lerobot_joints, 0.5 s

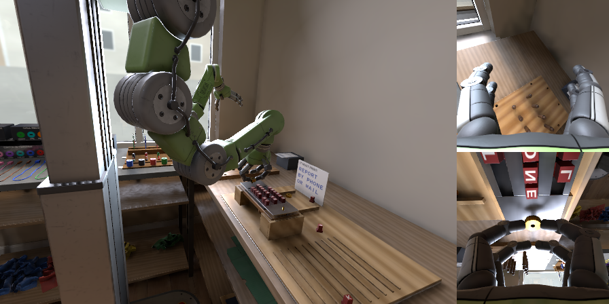R joints -28 -14 43 81 158 121 -9, 409 71 102, 0 38 -93, -100 1 0, 19, tips 18 -17 131, 18 18 131, -18 11 128, -18 -11 128. L joints 42 1 41 99 146 108 -106, 499 572 352, 59 52 -62, 78 -57 26, 126, tips 18 74 147, 18 -74 147, -18 -74 147, -18 74 147. Torso joints 756. Base. Camera 26 -619 425, 36 89 -27, 93 -36 5
{"right_j1.pos": -27.9, "right_j2.pos": -14.5, "right_j3.pos": 42.7, "right_j4.pos": 81.0, "right_j5.pos": 158.1, "right_j6.pos": 121.0, "right_j7.pos": -8.6, "right_grip.pos": 15, "right_thumb_x.pos": 18.2, "right_thumb_y.pos": -17.2, "right_thumb_z.pos": 130.9, "right_index_x.pos": 18.4, "right_index_y.pos": 18.1, "right_index_z.pos": 130.6, "right_middle_x.pos": -18.4, "right_middle_y.pos": 10.9, "right_middle_z.pos": 127.7, "right_ring_x.pos": -18.4, "right_ring_y.pos": -10.6, "right_ring_z.pos": 128.0, "left_j1.pos": 42.0, "left_j2.pos": 1.0, "left_j3.pos": 41.0, "left_j4.pos": 99.0, "left_j5.pos": 145.8, "left_j6.pos": 108.2, "left_j7.pos": -105.8, "left_grip.pos": 100, "left_thumb_x.pos": 18.4, "left_thumb_y.pos": 74.0, "left_thumb_z.pos": 146.6, "left_index_x.pos": 18.4, "left_index_y.pos": -74.1, "left_index_z.pos": 146.5, "left_middle_x.pos": -18.4, "left_middle_y.pos": -74.1, "left_middle_z.pos": 146.5, "left_ring_x.pos": -18.4, "left_ring_y.pos": 74.1, "left_ring_z.pos": 146.5, "t1.pos": 756.4, "forward.pos": 0.0, "left.pos": 0.0, "turn_left.pos": 0.0}

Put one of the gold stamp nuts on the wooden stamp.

{"right_j1.pos": -27.9, "right_j2.pos": -14.5, "right_j3.pos": 42.3, "right_j4.pos": 81.0, "right_j5.pos": 158.4, "right_j6.pos": 120.4, "right_j7.pos": -8.4, "right_grip.pos": 3, "right_thumb_x.pos": 18.3, "right_thumb_y.pos": -11.4, "right_thumb_z.pos": 128.1, "right_index_x.pos": 18.4, "right_index_y.pos": 9.2, "right_index_z.pos": 126.7, "right_middle_x.pos": -18.4, "right_middle_y.pos": 11.4, "right_middle_z.pos": 127.6, "right_ring_x.pos": -18.4, "right_ring_y.pos": -10.5, "right_ring_z.pos": 128.1, "left_j1.pos": 42.0, "left_j2.pos": 1.0, "left_j3.pos": 41.0, "left_j4.pos": 99.1, "left_j5.pos": 145.8, "left_j6.pos": 108.2, "left_j7.pos": -105.8, "left_grip.pos": 100, "left_thumb_x.pos": 18.4, "left_thumb_y.pos": 74.0, "left_thumb_z.pos": 146.6, "left_index_x.pos": 18.4, "left_index_y.pos": -74.1, "left_index_z.pos": 146.5, "left_middle_x.pos": -18.4, "left_middle_y.pos": -74.1, "left_middle_z.pos": 146.5, "left_ring_x.pos": -18.4, "left_ring_y.pos": 74.1, "left_ring_z.pos": 146.5, "t1.pos": 756.4, "forward.pos": 0.0, "left.pos": 0.0, "turn_left.pos": 0.0}
